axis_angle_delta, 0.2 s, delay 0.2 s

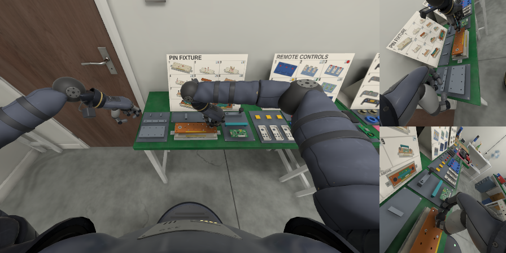R 513 -107 879, 1 0 -100, 1 -100 0, 17, tips 17 30 125, 24 62 125, 6 63 124, -10 43 56, -22 42 51. L 493 263 924, 0 -1 -100, -58 81 -1, 11, tips 18 -28 106, 17 -66 108, 7 -43 74, -10 -40 66, -21 -39 59. Base. Head 0 52. Camera 126 2 1350, 61 0 -79, 0 -100 0

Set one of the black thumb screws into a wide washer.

right position: -0.3 -0.2 0.0; rotation: -0.04 0.95 0.31 0.5; gripper: 2.4; thumb: 0.0 -0.4 0.0; index: 0.0 0.4 0.0; middle: 0.0 0.4 0.0; ring: 0.0 0.0 0.0; little: 0.0 0.0 0.0
left position: -0.1 -0.1 0.1; rotation: 0.78 -0.63 0.00 0.1; gripper: 1.2; thumb: 0.0 0.0 0.0; index: 0.0 0.0 0.0; middle: 0.0 0.0 0.0; ring: 0.0 0.0 0.0; little: 0.0 0.0 0.0
base: 0.0 0.0 0.0
head: -0.1 0.0
